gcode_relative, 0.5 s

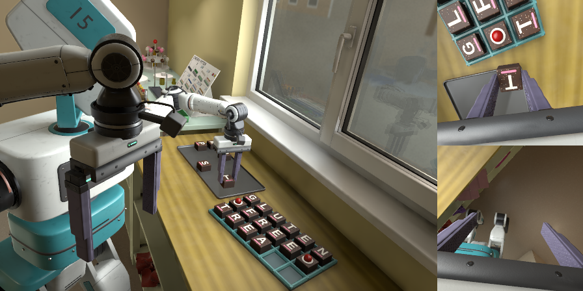R 401 -183 369, 0 0 -100, 0 -100 0, 128. L 265 498 90, -1 0 -100, -62 -78 0, 44. Base. Camera 717 -503 726, -41 81 -42, 87 49 10

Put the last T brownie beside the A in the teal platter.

T2 G91 G1 X81.4 Y-59.8 Z-0.6 A0.2 B-0.2 C-21.0 S44.1
